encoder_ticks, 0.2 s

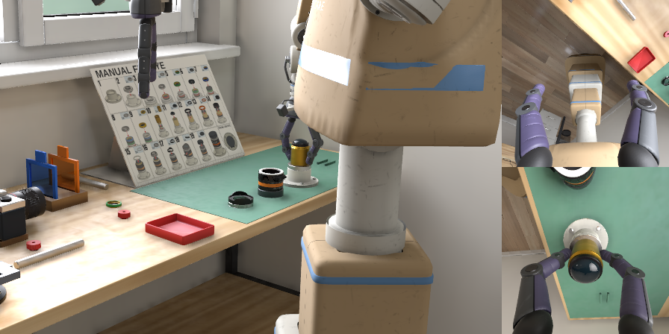R joints 14 101 -97 86 -7 15 134, 29 -673 65, 0 1 -100, 68 -73 -1, 42, tips 0 -30 146, 0 29 147. L joints 124 -13 -104 78 -74 36 -87, 347 -13 351, 0 0 -100, 0 -100 0, 126, tips 0 75 146, 0 -74 147. Torso joints 574. Base. Camera 260 1179 546, -6 -96 -26, -100 5 3
2207,3200,939,3022,1973,2223,3568,42,0,-30,146,0,29,147,3453,1896,860,2940,1203,2456,1055,126,0,75,146,0,-74,147,574,0,0,2048

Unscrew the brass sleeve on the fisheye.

2207,3197,938,3016,1974,2228,3574,26,0,-26,146,0,29,146,3453,1896,860,2940,1203,2456,1055,126,0,75,146,0,-74,147,574,0,0,2048
